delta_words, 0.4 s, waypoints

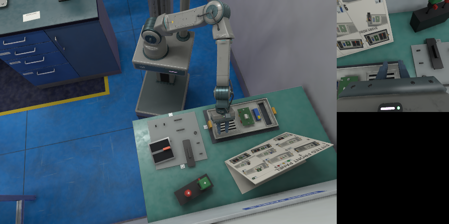R 256 1065 321, 12 80 -59, -98 0 -20, 29. Base. Camera 1176, -3 93 37, 100 3 0

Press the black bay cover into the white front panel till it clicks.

R left 132 down 6 near 71 tipaway 0 B500500500
